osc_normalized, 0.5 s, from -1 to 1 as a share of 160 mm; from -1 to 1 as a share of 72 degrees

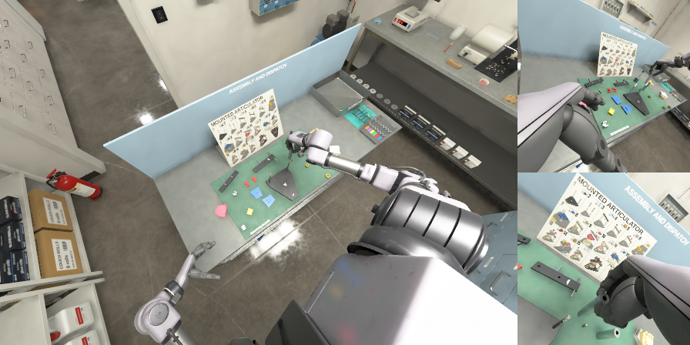R 386 -507 199, 0 0 -100, 97 -23 0, 9, tips 15 36 123, 22 61 125, 5 59 124, -12 43 55, -28 40 51. L 298 94 244, -50 -67 -55, -86 47 21, 96, tips 15 12 123, 26 -105 124, 5 -106 125, -16 -106 122, -40 -102 103. Base. Head -48 66. Camera 200 -44 962, 27 -30 -91, -74 -67 0

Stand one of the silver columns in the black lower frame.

[0.024, 0.635, 0.253, 0.000, 0.000, 0.000, 1.00, 0.000, 0.000, 0.000, 0.000, 0.000, 0.000, 0.000, 0.000, 0.000, 0.000, 0.000, 0.000, 0.000, 0.000, 0.000, 0.000, 0.000, 0.000, 0.000, 0.000, 0.000, -1.00, 0.000, 0.000, 0.000, 0.000, 0.000, 0.000, 0.000, 0.000, 0.000, 0.000, 0.000, 0.000, 0.000, 0.000, 0.000, 0.000, 0.000, 0.000, 0.000, 0.000]
